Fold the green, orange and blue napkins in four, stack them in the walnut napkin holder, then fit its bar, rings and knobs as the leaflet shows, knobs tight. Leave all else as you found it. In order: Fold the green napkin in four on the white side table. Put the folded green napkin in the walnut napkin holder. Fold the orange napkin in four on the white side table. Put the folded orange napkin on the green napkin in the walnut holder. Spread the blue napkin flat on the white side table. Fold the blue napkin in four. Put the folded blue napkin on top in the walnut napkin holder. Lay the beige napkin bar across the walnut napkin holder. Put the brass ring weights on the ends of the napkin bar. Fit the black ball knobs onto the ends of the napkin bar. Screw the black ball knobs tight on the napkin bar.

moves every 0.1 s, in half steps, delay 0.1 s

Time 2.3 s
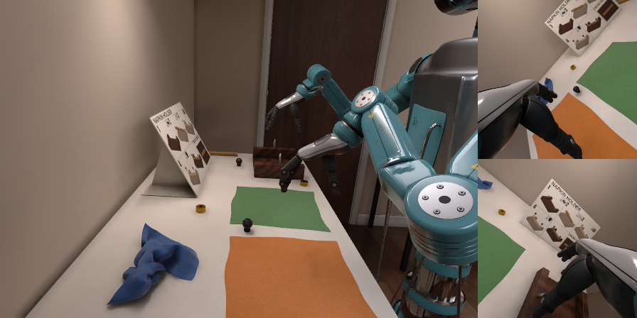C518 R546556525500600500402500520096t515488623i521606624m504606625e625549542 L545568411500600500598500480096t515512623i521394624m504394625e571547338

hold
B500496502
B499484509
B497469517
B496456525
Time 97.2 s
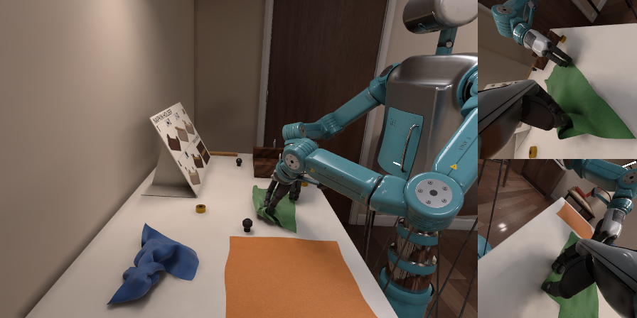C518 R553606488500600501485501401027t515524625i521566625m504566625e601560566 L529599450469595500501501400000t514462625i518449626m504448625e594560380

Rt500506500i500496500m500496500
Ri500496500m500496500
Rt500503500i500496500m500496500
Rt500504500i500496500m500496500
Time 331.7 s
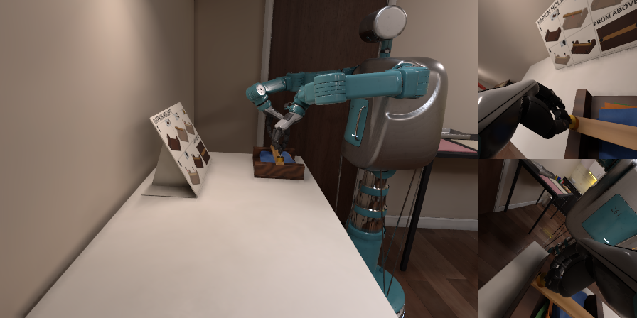C518 R548579596500600501600500497019t516530624i524563625m506564625e574518638 L546577538499600500572500569019t515470624i525437625m507437625e571516484

Rt501522493m500488495
Rt501523492i498489496m500487495
Rt502527490i497487495m500486494
Rt503531487i497485494m500483492 L502514498
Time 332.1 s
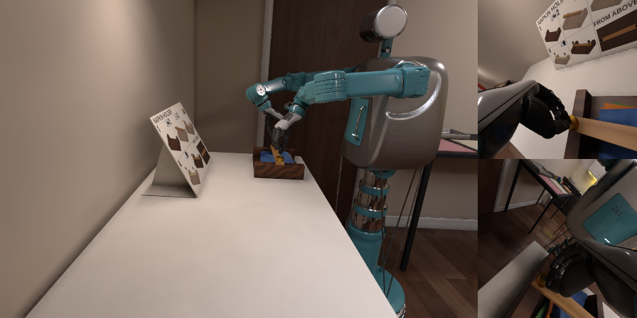C518 R548579596500600501600500497019t515529624i524563625m506564625e574518638 L546577538499600500572500569019t515471624i523437625m507437625e571515485

L504508496e500498500
L504504496e498488500
R498502500 L504502498e498484504
L502500504e497484508
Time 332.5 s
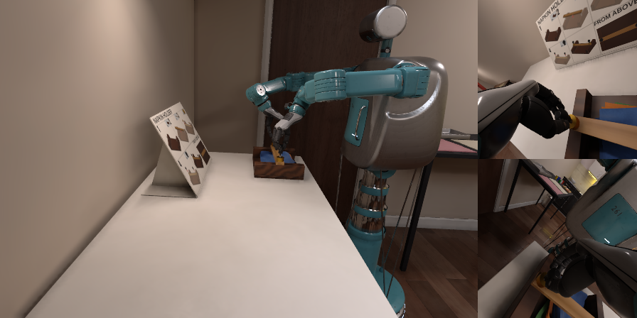C518 R548579596500600501600500497019t516530624i524563625m507564625e574518638 L547577537500600500572500569019t516471624i523437625m507437625e571514484

Le497484508
L498500504
L496500504e497484506
L496500502e499480506
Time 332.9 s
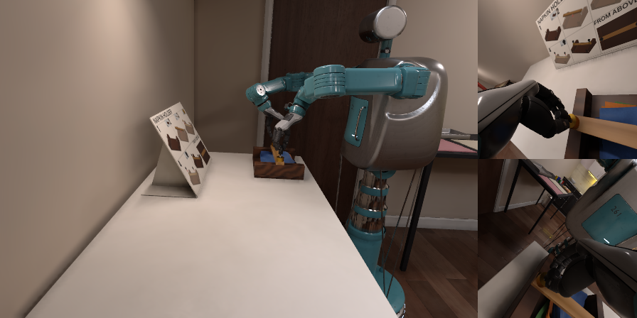C518 R548579596500600501600500497019t516530624i524563625m507564625e574519638 L547577538500600500572500569019t516470624i523436625m507437625e571511486

L496500500t502469487
L496498498
L500500496
hold
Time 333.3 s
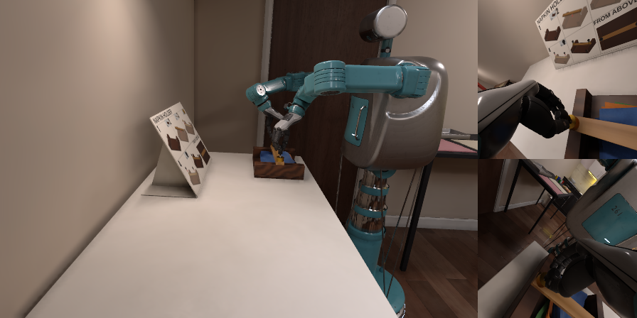C518 R548579596500600501600500497019t516530624i524563625m507564625e574518638 L546577537500600500572500569019t516471624i523436625m507437625e571508486

L502500498
L504502500
L502506502
L498512502
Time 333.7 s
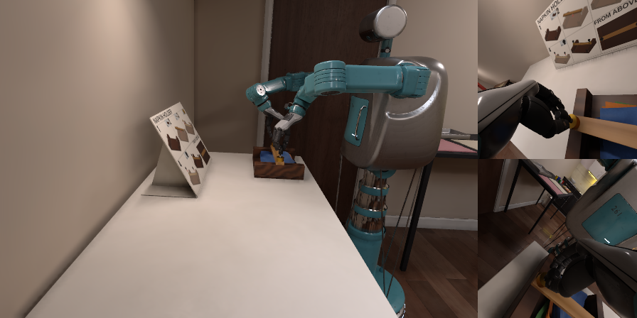C518 R548579596500600501600500497019t516530624i524563625m507564625e574518638 L547577537500600500572500569019t516470624i523436625m507437625e571509486

L498510502
hold
hold
R498502500500520500500 L500504502500522500500
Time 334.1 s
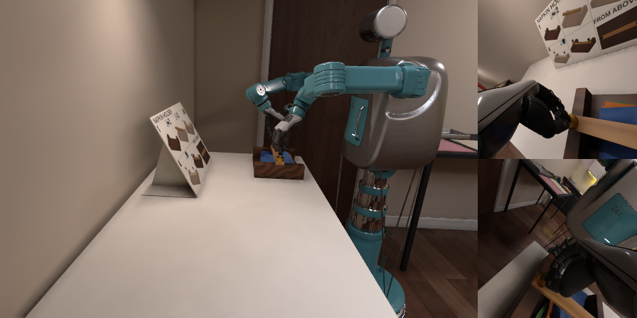C518 R548579596500600501600500497019t516530624i524563625m507564625e574518638 L547579537500600500572500569019t516470624i523436625m507437625e571509486

R498504500500546500500 L500504502500548500500
R498504500498574500500 L500504502500574500500e517478445
R498504500500596502500 L500504502500596498500
R498504500500606502500e535504596 L500504502500606498500e538474415
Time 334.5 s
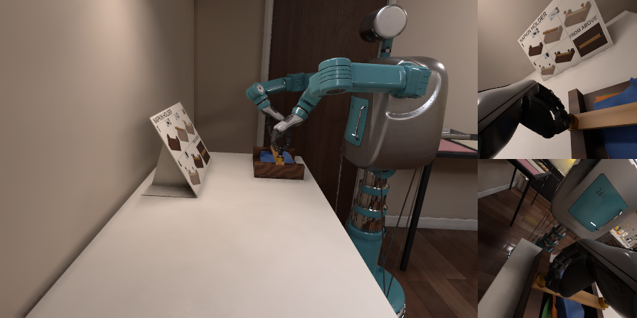C518 R548579596499600501587501450019t516530624i524563625m508564625e577520649 L547579537500600500596500526019t515470624i523436625m507437625e574505475

R498504500498608500500 L500504502500608498500
R498504502498608500500 L500504502500608498500e546478424
R498504502498606500500e550490583 L500504502502606500500e540470446
R496502502498594500500 L502504502502596500500
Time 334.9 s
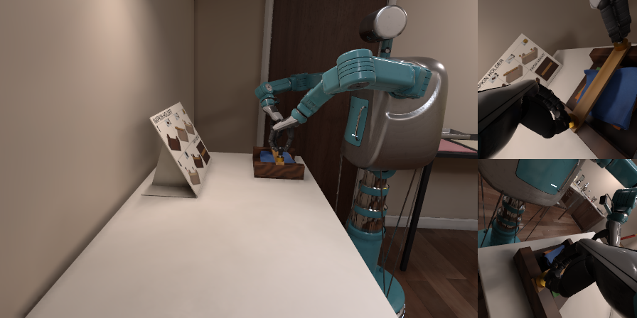C518 R548579596500600501536501407019t516530624i524563625m508564625e584520664 L547579537500600499591499459019t515471624i523436625m506437625e581501463

R496504502498582500500 L502504502502584498500
R496504502500572500500 L504504502502572498500
R498502502500556502500 L502504502500556498500e490438539
R498502502498542502500e511484513 L500504502500540500500
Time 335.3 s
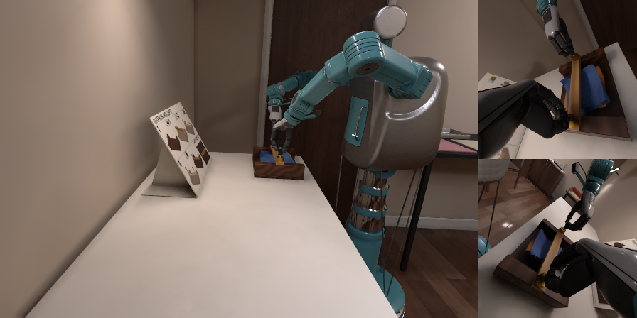C518 R548579596500600501479501402019t516529624i524563625m508564625e592516675 L547579537500600500554500416019t515470624i523436625m506437625e584491462

R498504502498534500500 L500504502500532500500
R496504502500532500500 L500504502500532500500
R498504502500532500500 L500502502500532498500e505570466
R498504502500532500500e507510507 L500502502500532498500
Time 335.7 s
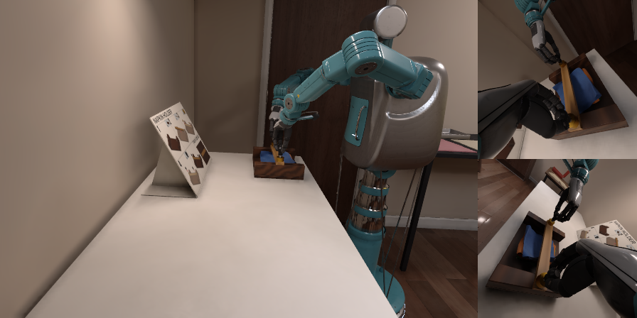C518 R548579596500600501456500410019t516529624i524562625m508564625e594514677 L547579537500600499532500405019t515471624i523437625m506437625e583491463

R498504502500542500500e508526505 L500504502500542500500e502572484
R498504502500564500500 L500504502500564500500
R498504502500582500500 L500502502502580498500t502469487i499515494m499514494
R498504502500594500500 L500504502502594498500
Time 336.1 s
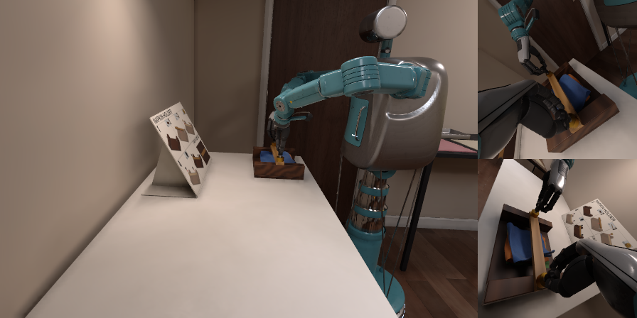C518 R548579596500600501426501433019t516529624i524562625m508564625e595517678 L546579537500600499495499400019t515471624i523437625m506437625e583506459

R498504502500602502500 L500504502500602500500
R498504502500608502500 L502502502500608500500e456520584
R498502502500610502500t502531487i498486495m498483493 L502502502500608500500
R498502502500608500500e454532411 L500502502500608498500e464504599
